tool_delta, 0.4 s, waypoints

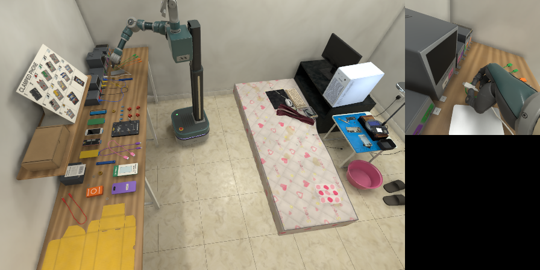R -857 1265 1775, -40 91 5, -5 -8 100, 3, tips 20 34 106, 18 57 109, 6 46 63, -10 43 55, -23 42 51. Base. Camera 1305, -1 80 60, 100 1 0

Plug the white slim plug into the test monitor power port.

R506499514505502492497t501517490i503484490m500500500r499499500l500500500 B500500500
